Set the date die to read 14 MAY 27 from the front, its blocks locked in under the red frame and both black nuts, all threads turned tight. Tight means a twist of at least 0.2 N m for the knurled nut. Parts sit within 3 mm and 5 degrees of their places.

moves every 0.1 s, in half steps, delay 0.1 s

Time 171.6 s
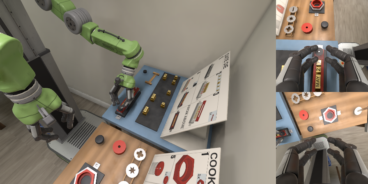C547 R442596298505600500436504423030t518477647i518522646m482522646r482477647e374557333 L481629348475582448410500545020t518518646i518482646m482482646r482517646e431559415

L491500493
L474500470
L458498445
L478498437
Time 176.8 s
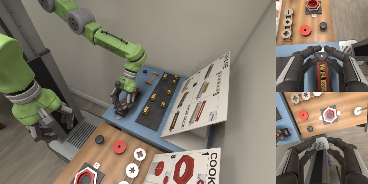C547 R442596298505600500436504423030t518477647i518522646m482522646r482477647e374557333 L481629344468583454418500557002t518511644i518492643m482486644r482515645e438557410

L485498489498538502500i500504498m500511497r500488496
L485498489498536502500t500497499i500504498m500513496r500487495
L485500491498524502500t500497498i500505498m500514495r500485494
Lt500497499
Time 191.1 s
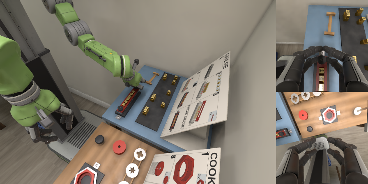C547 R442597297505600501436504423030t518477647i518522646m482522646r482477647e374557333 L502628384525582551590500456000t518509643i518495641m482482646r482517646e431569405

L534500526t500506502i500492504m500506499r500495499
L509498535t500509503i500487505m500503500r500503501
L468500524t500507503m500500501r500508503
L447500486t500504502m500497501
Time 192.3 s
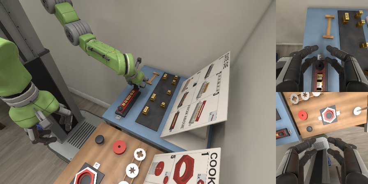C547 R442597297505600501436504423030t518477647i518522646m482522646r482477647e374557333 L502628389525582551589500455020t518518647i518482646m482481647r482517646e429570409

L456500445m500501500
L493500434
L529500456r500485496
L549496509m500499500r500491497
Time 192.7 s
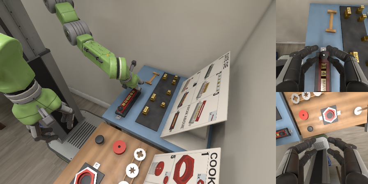C547 R442597297505600501436504423030t518477647i518522646m482522646r482477647e374557333 L501629379526582552589500455020t518518647i518482646m482482647r482519647e432567402

L540498557r500498499
L505498572m500509499
L467500546m500514497r500502501
L449500492m500505499
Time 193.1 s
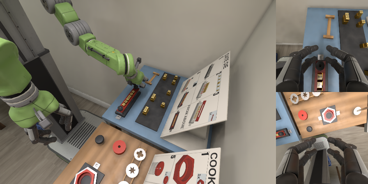C547 R442597298505600501436504423030t518477647i518522646m482522646r482477647e374557333 L502629389525582551589500455020t518518647i518482646m482482647r482517646e429569409

L456498443m500501500
L493500432
L529500454m500499500r500485496
L549496509
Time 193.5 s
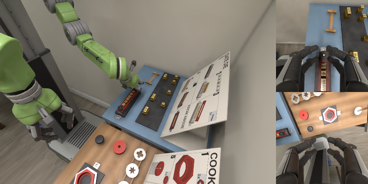C547 R442597297505600501436504423030t518477647i518522646m482522646r482477647e374557333 L501629379526582552590500455020t518518647i518482646m482482647r482520647e432567402

L540498559r500498499
L507498572m500508499
L469500546m500514498r500501501
L447502492m500505499
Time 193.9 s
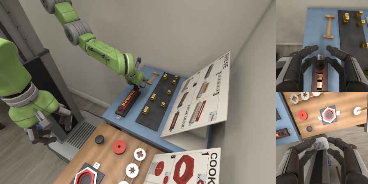C547 R442597298505600501436504423030t518477647i518522646m482522646r482477647e374557333 L502629389525582551589500455020t518518647i518482646m482481647r482518646e429569409

L456498443m500501500
L493500434m500499500
L529500456r500485496
L547496509r500491497
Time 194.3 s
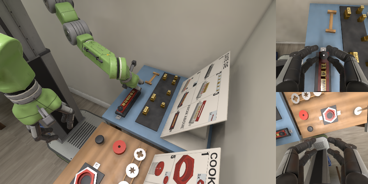C547 R442597297505600501436504423030t518477647i518522646m482522646r482477647e374557333 L501629379526582552589500455020t518518647i518482646m482482647r482519647e432567402

L540498557r500498499
L507498570m500508499r500501500
L467500546m500513498
L449500492m500505499
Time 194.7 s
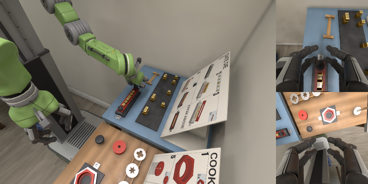C547 R442597298505600501436504423030t518477647i518522646m482522646r482477647e374557333 L502629389525582551589500455020t518518647i518482646m482481647r482517646e429569409

L456498443m500501500
L493500432
L529500454r500485497
L547496509r500491498
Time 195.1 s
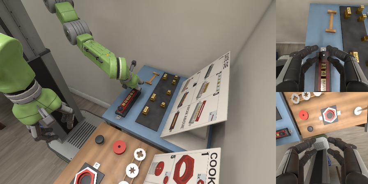C547 R442597297505600501436504423030t518477647i518522646m482522646r482477647e374557333 L501629379526582552590500455020t518518647i518482646m482482647r482519647e432567402

L540498559r500498500
L507498572m500509498
L467500546m500513497r500502500
L449502492m500505499
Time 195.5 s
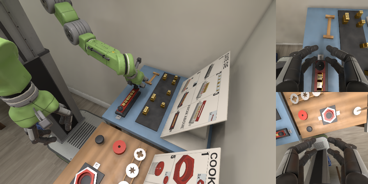C547 R442597298505600501436504423030t518477647i518522646m482522646r482477647e374557333 L502629389525582551589500455020t518518647i518482646m482482647r482517647e429569409

L456500443m500501500r500501500
L493500432m500499500
L529500454r500485497
L549496509m500499500r500491498
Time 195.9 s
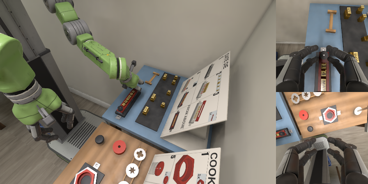C547 R442597297505600501436504423030t518477647i518522646m482522646r482477647e374557333 L501629379526582552589500455020t518518647i518482646m482482646r482520647e432566402

L540498559r500498499
L505498572m500510499r500501500
L467500544m500514498
L449500492m500505499
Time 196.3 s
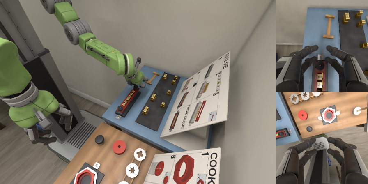C547 R442597298505600501436504423030t518477647i518522646m482522646r482477647e374557333 L502629389525582551589500455020t518518647i518482646m482482647r482518646e429569409

L456498443m500501500
L493500432m500499500r500495499
L529500456r500485496
L549496509
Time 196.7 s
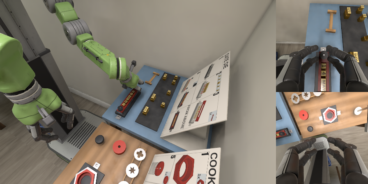C547 R442597297505600501436504423030t518477647i518522646m482522646r482477647e374557333 L501629379526582552589500455020t518518647i518482646m482482647r482519647e432566402

L540498559r500498499
L507498572r500501501
L467500546m500514497
L447502490m500505499
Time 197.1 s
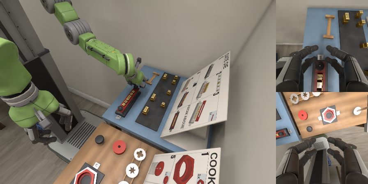C547 R442597298505600501436504423030t518477647i518522646m482522646r482477647e374557333 L502629389525582551589500455020t518518647i518482646m482481647r482518647e429568409

L456500443m500501500
L495500432r500495498
L529500454m500499500r500486496
L547496509m500499500
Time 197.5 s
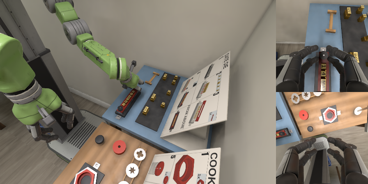C547 R442597297505600501436504423030t518477647i518522646m482522646r482477647e374557333 L501629379526582552590500455020t518518647i518482646m482481647r482519647e433566402

L540498559r500498500
L505498570m500510498
L469500546m500515498
L449502492m500505499r500501500
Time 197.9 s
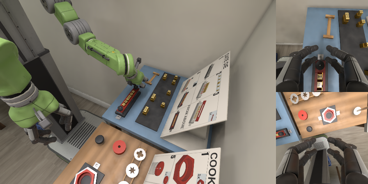C547 R442597298505600501436504423030t518477647i518522646m482522646r482477647e374557333 L502629389525582551589500455020t518518647i518482646m482482646r482517647e429568408

L456498443m500501500
L493500432m500499500r500496498
L524500446r500486496
L528496472r500491498
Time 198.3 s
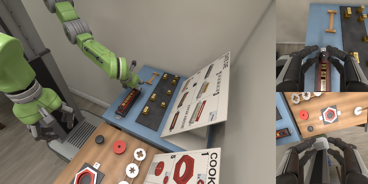C547 R442597297505600501436504423030t518477647i518522646m482522646r482477647e374557333 L501629379526582552590500455020t518518647i518482646m482483646r482519647e432566402

Lm500499500r500498500
hold
Lr500501500
L500498504r500501500
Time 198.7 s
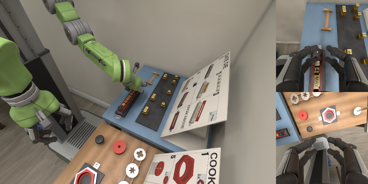C547 R442597297505600501436504423030t518477647i518522646m482522646r482477647e374557333 L502629378525582551589500455020t518518647i518482646m482482646r482517646e434565401

hold
L512498521
L528500556m500500501
L522498579
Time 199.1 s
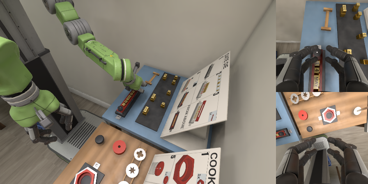C547 R441597296506600501436504423030t518477647i518522646m482522646r482477647e374557333 L503629378525584548590500455020t518518647i518482646m482479645r482518646e434566402

L494498591
L506504502496500500500t500501500i500499500r500501500 B500500500
hold
Lm500503499
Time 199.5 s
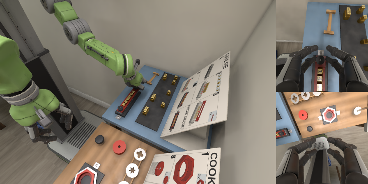C547 R442596299505600500436503423030t518477647i518522646m482522646r482477647e374557333 L504629382523585547590500456021t518519647i518482646m482471649r482519646e433566403

Lm500512497
Lm500513496
L497496490t500505500i500494500m500510496r500505500
L502490496m500510496
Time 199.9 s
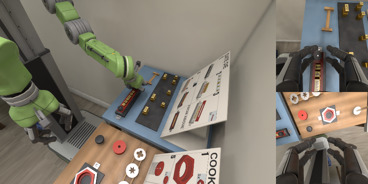C547 R441597296506600501436504423030t518477647i518522646m482522646r482477647e374557333 L503629379524584548590500456024t518520647i518480646m482473648r482520646e433566403

L504486502i500496500m500510496
L504480502m500511496r500502500
L496480506502500498500m500508497
L489482511508502495500
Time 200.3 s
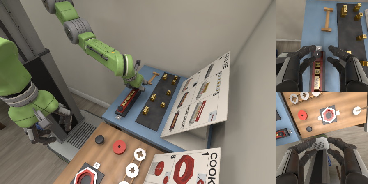C547 R441597297505600501436504423030t518477647i518522646m482522646r482477647e374557333 L503626380524584548590499456032t518524647i518476646m482477646r482524647e433565403

L485492513510502495500m500503499
Lm500496502
L496498502m500495502
L498498500m500496502
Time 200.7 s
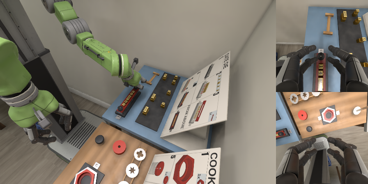C547 R441597297505600501436504423030t518477647i518522646m482522646r482477647e374557333 L501625381526582551589499455032t518524647i518476646m482478646r482524647e431566404

hold
L498502506
L499506516
L499510518500498502500
L499516512
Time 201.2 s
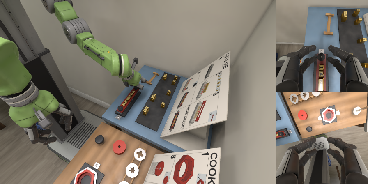C547 R441597297505600501436504423030t518477647i518522646m482522646r482477647e374557333 L501626383526582551589500455032t518524647i518476646m482476647r482524647e431566405

L500516504
hold
hold
hold
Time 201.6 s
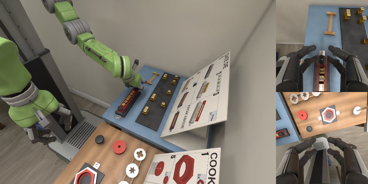C547 R441597297505600501436504423030t518477647i518522646m482522646r482477647e374557333 L502629384525582552590501456032t518524647i518476646m482476647r482524647e431567405

L521498515t500497500i500502500m500502500r500498500
L536498528t500495500i500504500m500505500r500495500
L504500532t500495500i500504500m500505500
L462500523t500498500i500501500m500502500r500499500
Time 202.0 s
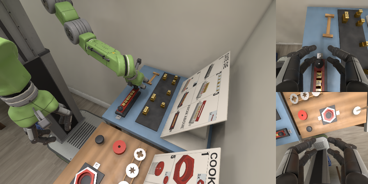C547 R441597297505600501436504423030t518477647i518522646m482522646r482477647e374557333 L506629387525582552590501456026t518520647i518479646m482479647r482521647e432567406

L445498484t500494498i500508498m500509497r500492497
L454498445500500498500t500499500i500502500m500501500r500498500
L493500436t500497499i500504499m500504499r500490497
L526500448t500495498i500507497m500508497r500476493
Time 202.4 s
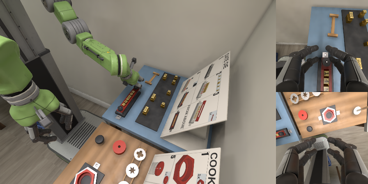C547 R442596298505600500436504423030t518477647i518522646m482522646r482477647e374557333 L498629383526582551590499456017t518517646i518483646m482484646r482529649e430566404

L530496474t500502501i500499501m500498501r500493499
Lr500502501
Li500495502
Lt500501500
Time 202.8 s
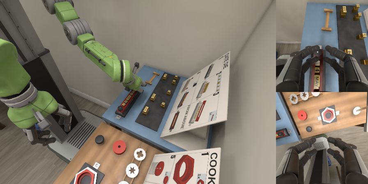C547 R441597296505600501436504423030t518477647i518522646m482522646r482477647e374557333 L502629378525582552590500456018t518518647i518484646m482483647r482516646e434565400

L503500510
L519500539m500499500
L529500570
L508498584
